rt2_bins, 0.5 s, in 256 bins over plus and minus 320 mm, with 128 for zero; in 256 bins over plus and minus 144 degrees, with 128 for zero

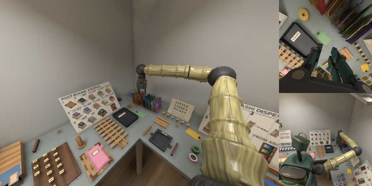R 719 -397 200, -10 3 -99, -62 -79 4, 29. Base. Head -29 30. Camera 129 -45 634, 76 -42 -50, -49 -87 0

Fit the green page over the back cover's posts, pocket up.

0 148 80 125 121 129 110 190 128 128 128 128 128
